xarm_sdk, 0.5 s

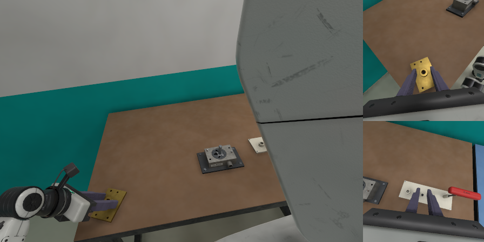R 535 -334 94, 50 1 -86, 1 -100 0, 24. L 465 333 27, 39 -38 -84, -69 -72 0, 46. Base. Camera 76 136 586, 78 -15 -61, -24 -97 -8
right.set_servo_cartesian([535.5, -334.4, 93.9, 179.9, -30.2, 0.9])
right.set_gripper_position(158)
left.set_servo_cartesian([464.6, 333.4, 26.7, 179.8, -33.3, -43.8])
left.set_gripper_position(306)
base.move(0.0, 0.0, 0.0)

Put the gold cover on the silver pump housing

left.set_servo_cartesian([464.5, 333.3, 26.8, 179.8, -33.3, -43.8])
left.set_gripper_position(1)
base.move(-0.1, 0.0, 0.0)
